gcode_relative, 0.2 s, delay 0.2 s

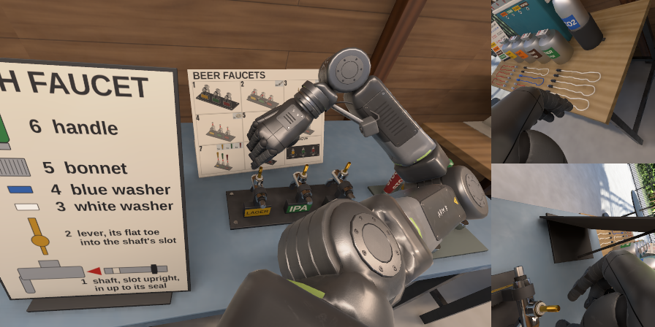R 207 -401 169, 37 -8 -93, 23 97 1, 13, tips 15 27 125, 15 67 126, 6 43 74, -10 40 66, -22 39 59. L 339 269 271, 0 0 -100, -100 0 0, 96, tips 15 12 123, 21 -106 124, 4 -106 125, -13 -107 122, -28 -104 102. Base. Head -59 39. Camera 82 -74 468, 34 -67 -67, -85 -51 8

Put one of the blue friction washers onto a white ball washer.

T1 G91 G1 X39.7 Y-1.3 Z-17.4 A3.1 B0.3 C-7.3 S13.4
